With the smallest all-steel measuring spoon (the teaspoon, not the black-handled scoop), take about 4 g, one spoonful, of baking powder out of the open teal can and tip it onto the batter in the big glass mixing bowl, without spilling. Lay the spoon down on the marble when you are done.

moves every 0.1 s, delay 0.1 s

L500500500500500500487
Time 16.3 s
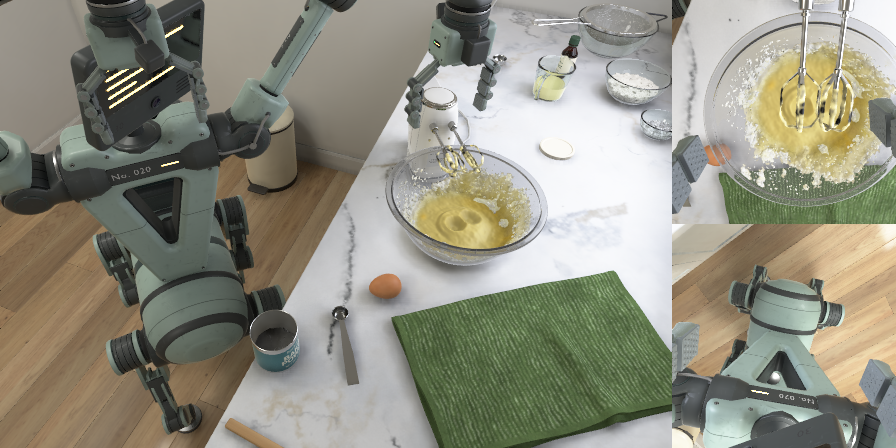C547 R438608392500600500409500459116e360580398 L547624425500600500591500541116e500594489

R496500502 L500501499501503499500
R489500505e489502491 L501502498502506498474e508506500
R477500509e478505483 L502505494504513495500
R466500512e469506483 L504508490506521493465
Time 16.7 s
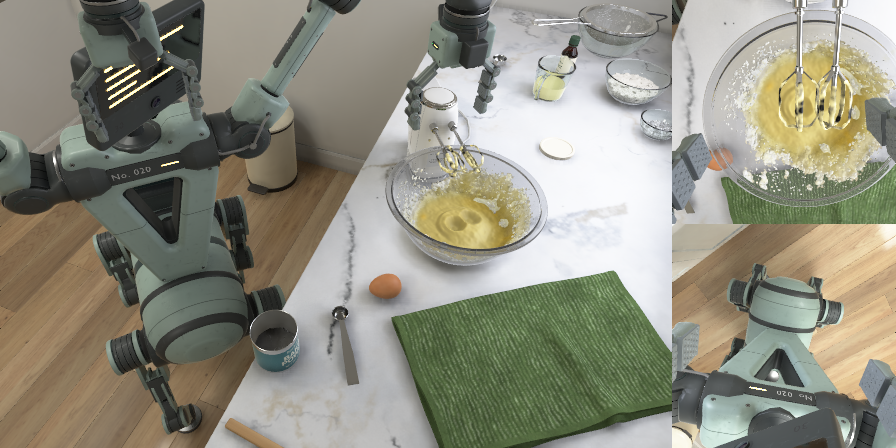C547 R435608394500600500409500459116e358580397 L548625425503600502594497534108e502595489

R466499513e470505488 L504507486508527491500
R475499510e480505491 L505507483509529490476
R487500506e491504493 L505509479508530490500
L504509477508531491481
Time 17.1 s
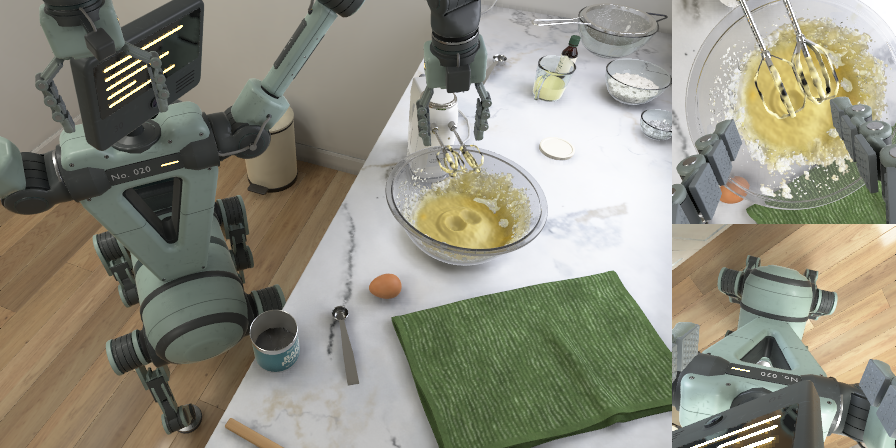C547 R422608399501600499409500459116e346583391 L550628418519598510598482493067e503595485

L502508476507531492500e507504492
L500508474507531493481e514510492
L498509472507532494500e514509491
L497509470507532496500
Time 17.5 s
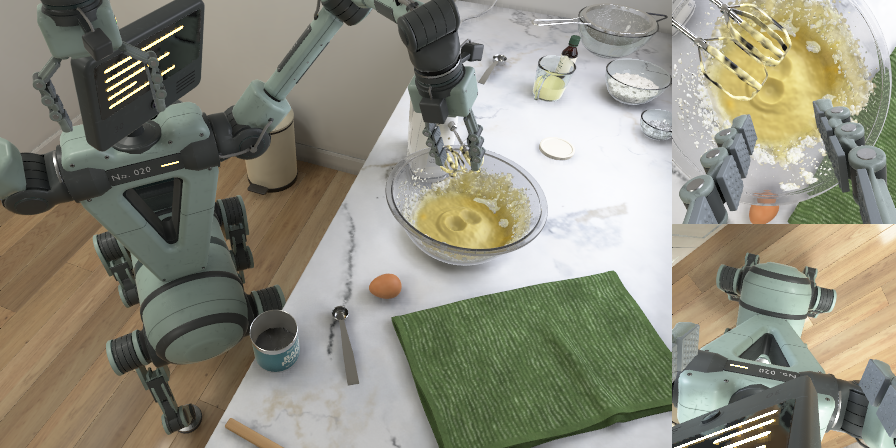C547 R422608399500600500409500459116e345583390 L551632407535593509580475446042e506597481

L495507470507532496500
L493507469506532496500
L491507469506532496500
L489508468506532496500e512510489
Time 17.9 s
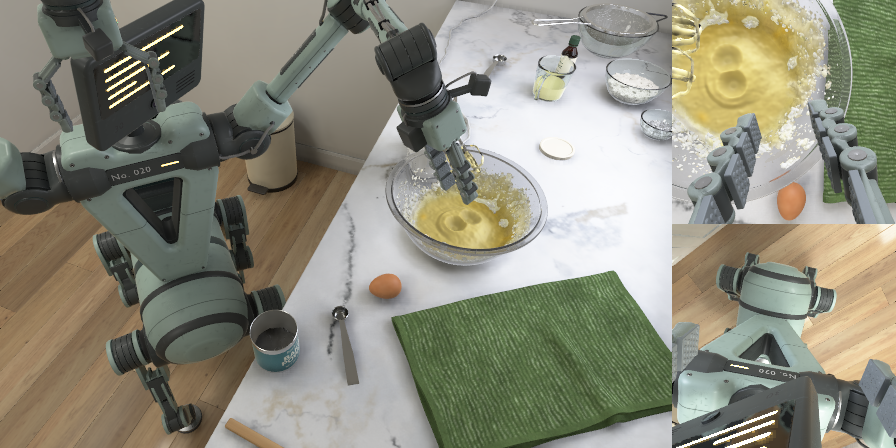C547 R422608399500600500409500459116e345583390 L548635393543590500543479412040e509598476

L486509467505532497500e513512489
L485510466505532497500
L481511466504533496500
L477514465504533497500
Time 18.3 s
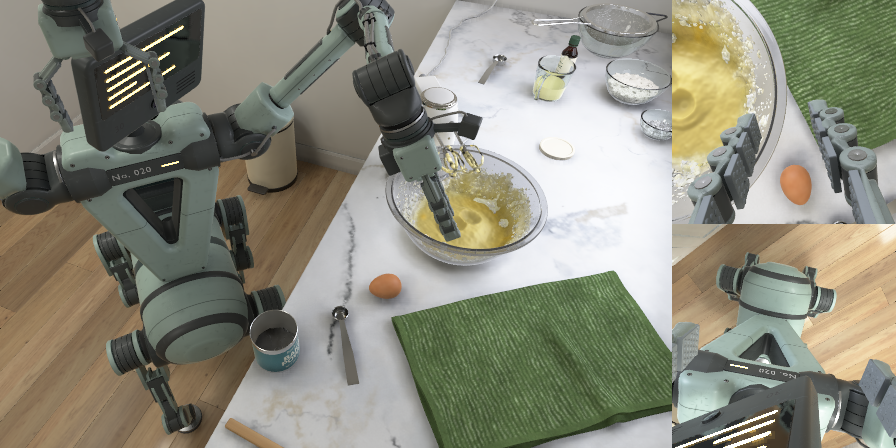C547 R422608399500600500409500459116e345583390 L542639378544589486495487401040e513602471

L475518465504533498500
L472521465504533498500
L470523468504533499500
L469525470505533501500
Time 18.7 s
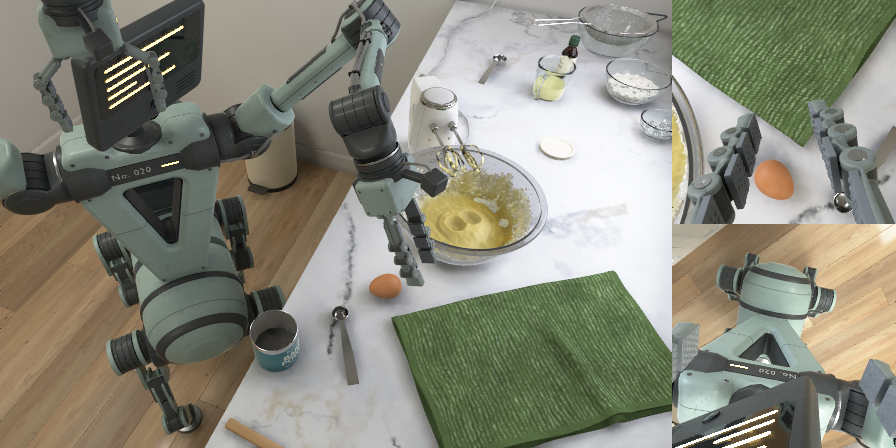C547 R422608399500600500409500459116e345583390 L531647363537588471447495415040e516604465

L469528471505533501500
L468529473505533501500
L467529477506532502500
L468528481506530502500
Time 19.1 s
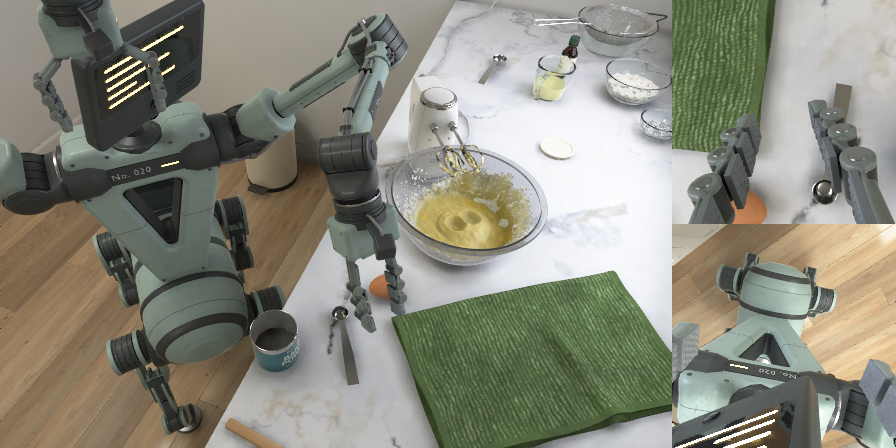C547 R422608399500600500409500459116e345583390 L517659350520591465413500451040e519609457

L475523486504524502500
L483516492502516502500
L491508496501509501500
L497503499
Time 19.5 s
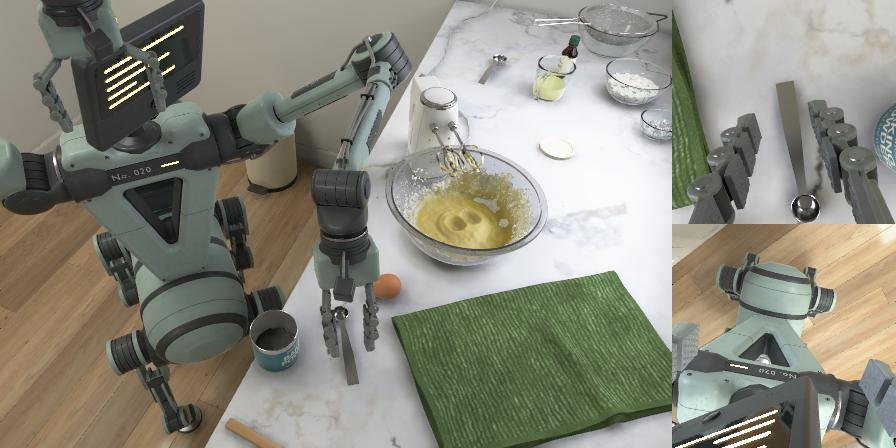C547 R422608399500600500409500459116e345583390 L508668345507594466402500481040e520613449

hold
hold
L500500500
L500503500
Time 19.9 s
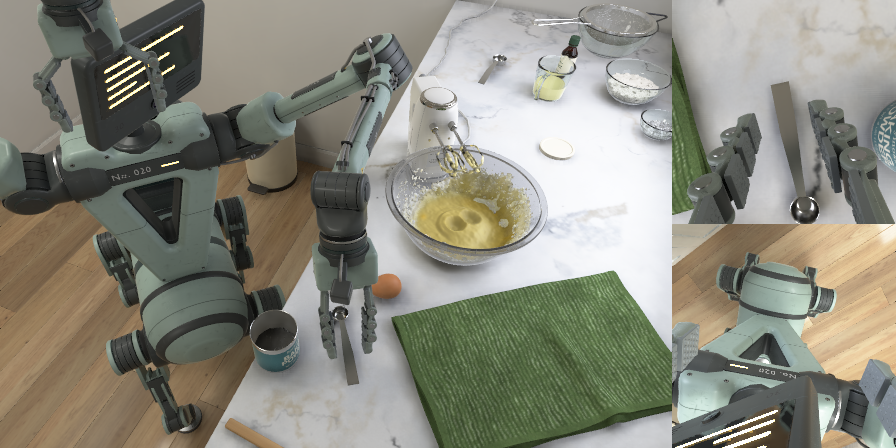C547 R422608399500600500409500459116e345583390 L507669344506594466402500482040e521614448

L500507500
L501514500
L501518499
L500517499500500501500
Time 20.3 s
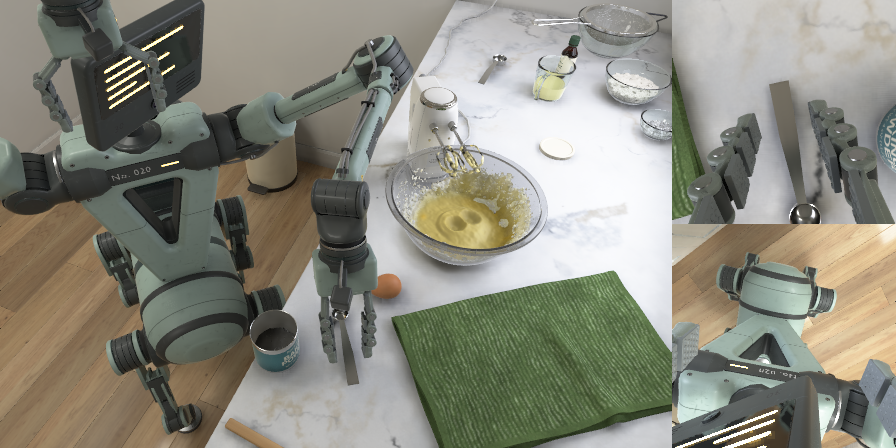C547 R422608399500600500409500459116e345583390 L507673344506594466402500482040e521614448

L500513500
L500508500
L500504500
L500502501
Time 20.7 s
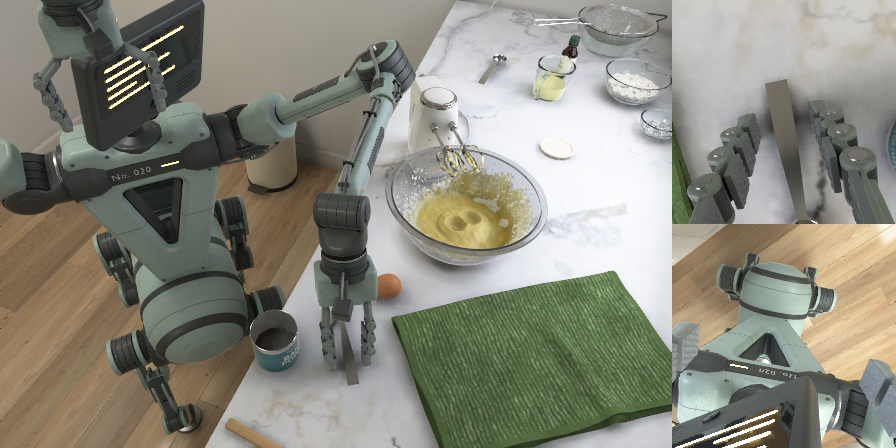C547 R422608399500600500409500459116e345583390 L507678344506594466402499482040e522616448

hold
L500500500
hold
L500500500500500500460
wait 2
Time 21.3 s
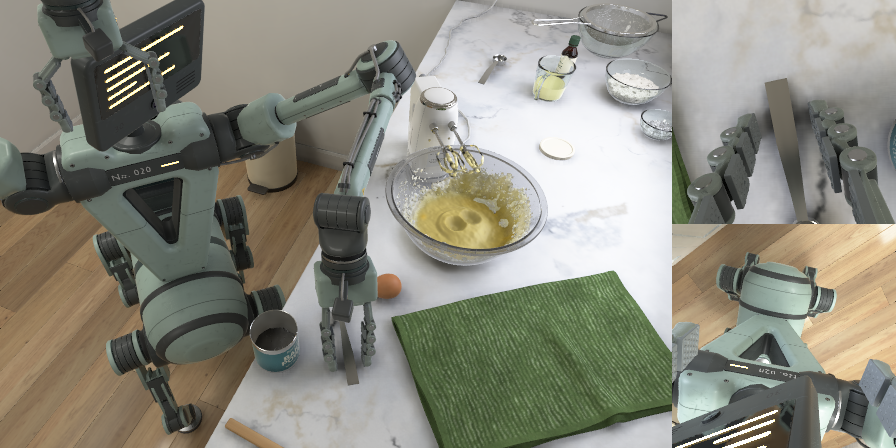C547 R422608399500600500409500459116e345583390 L507678344506594466402499482040e523617448

hold
hold
hold
hold
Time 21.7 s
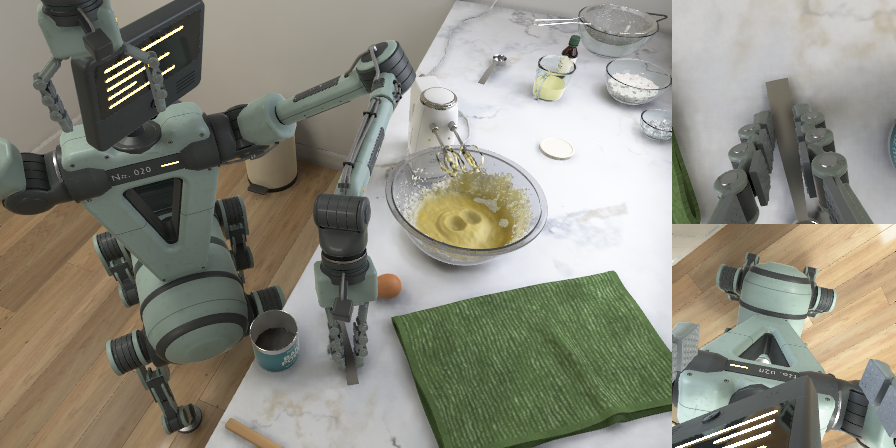C547 R422608399500600500409500459116e345583390 L508678344506594466402499482016e523617448

hold
hold
hold
L500496500
L499490500
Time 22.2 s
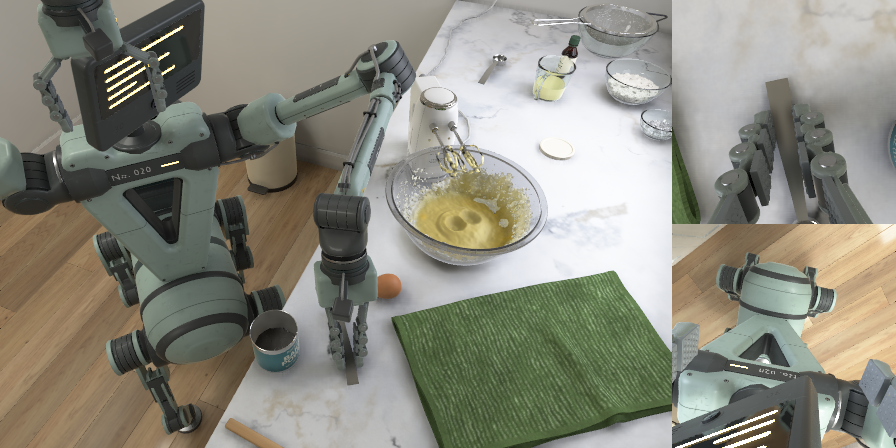C547 R422608399500600500409500459116e345583390 L508678344506594466402499482015e523617448

L498479499497499497500
L496469498492498494500
L490460497484495490500
L484456497477493488500
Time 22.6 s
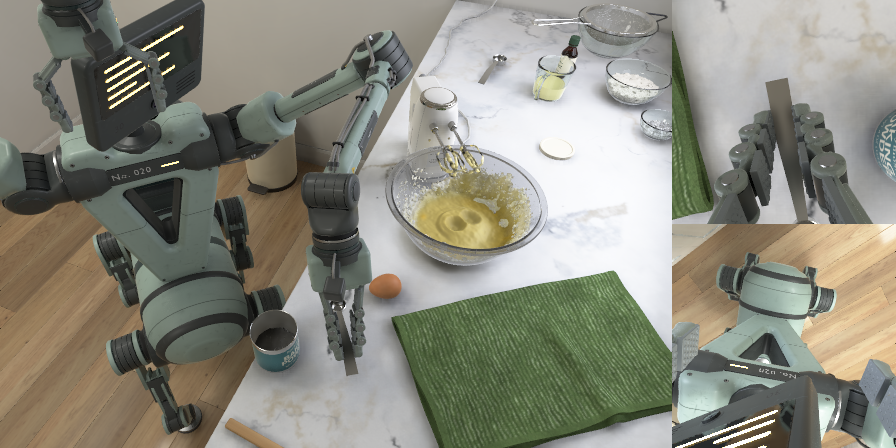C547 R422608399500600500409500459116e345583390 L506667344513590458402504479015e521613450

L479453496472492490500
L478453495470492495500
L477458494470494498500e494491517
L475466493470495498500e497495506
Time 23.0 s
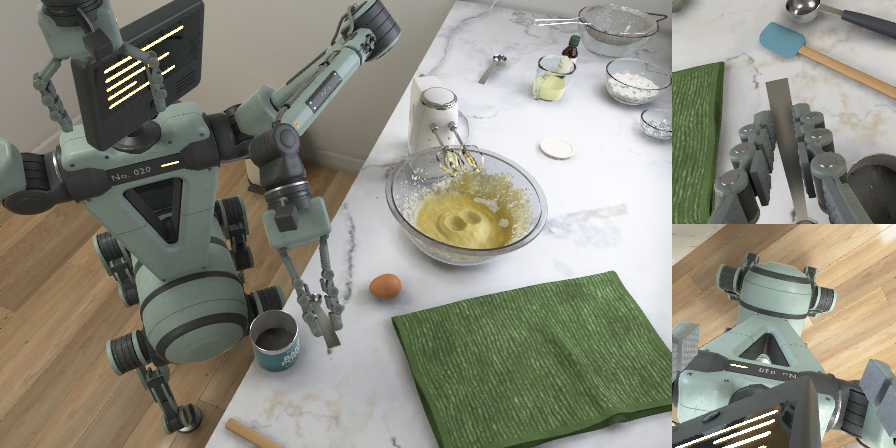C547 R422608399500600500409500459116e345583390 L497647342530562428406505465015e516604461

L472480494471496494500e500501490
L471493495474497490500e502506474
L478500497481498492500e502508471
L487502498488499495500e501506478
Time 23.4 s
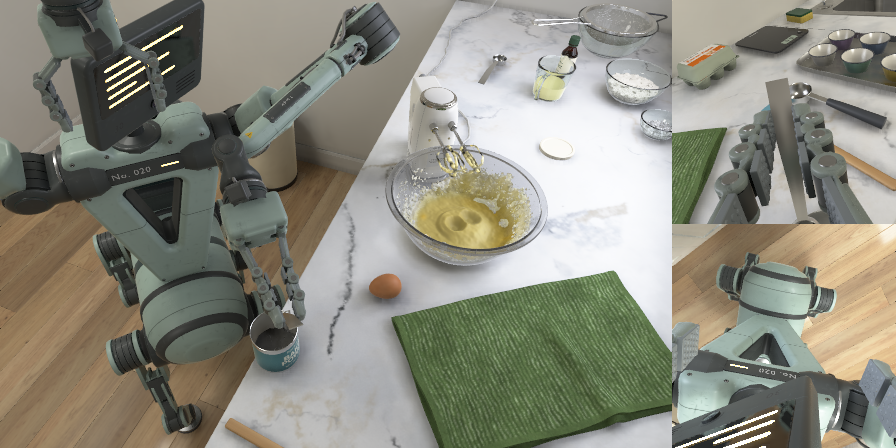C547 R422608399500600500409500459116e345583390 L485640339539525412409500459015e515604458

L494502499e501504489
L498501500
L500500500500500500500
hold
hold
